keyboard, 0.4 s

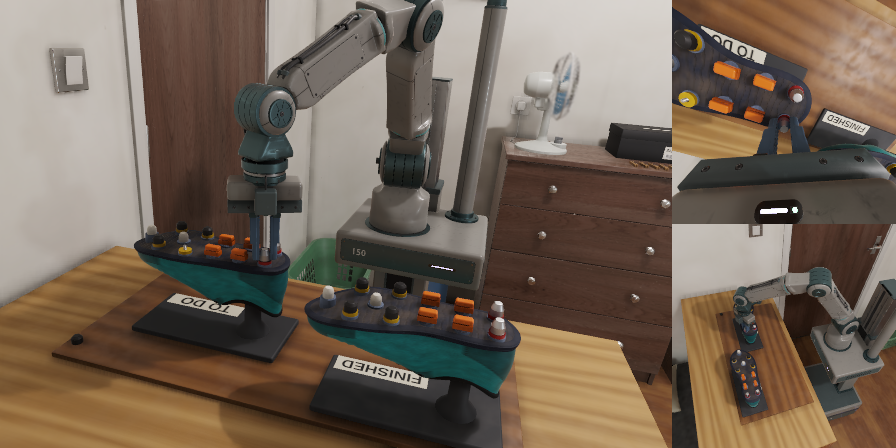R -95 322 704, 0 100 0, 98 0 17, 16. Base. Camera 1334, 2 36 93, 100 -6 0

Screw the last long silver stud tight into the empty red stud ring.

> d1 r1 q40 z15
